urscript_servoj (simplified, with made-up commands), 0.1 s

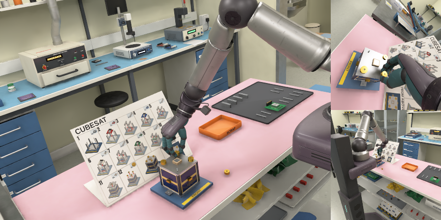R joints -33 55 -24 94 -94 -47 56, 532 246 987, 1 0 -100, 24 97 0, 11, tips 16 33 124, 24 58 125, 7 59 125, -10 43 56, -22 42 51. Torso joints 851. Base. Camera -223 833 1585, 73 -55 -41, -64 -75 -14
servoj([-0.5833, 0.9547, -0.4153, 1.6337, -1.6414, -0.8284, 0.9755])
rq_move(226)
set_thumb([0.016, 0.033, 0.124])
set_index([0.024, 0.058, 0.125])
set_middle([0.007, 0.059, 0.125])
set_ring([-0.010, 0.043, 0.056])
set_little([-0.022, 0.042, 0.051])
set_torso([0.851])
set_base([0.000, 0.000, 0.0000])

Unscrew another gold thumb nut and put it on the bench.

servoj([-0.5246, 1.0825, -0.4219, 1.3342, -1.9962, -1.2040, 0.8117])
rq_move(255)
set_thumb([0.017, 0.056, 0.116])
set_index([0.022, 0.047, 0.121])
set_middle([0.006, 0.050, 0.121])
set_ring([-0.010, 0.042, 0.056])
set_base([0.000, 0.000, 0.0003])
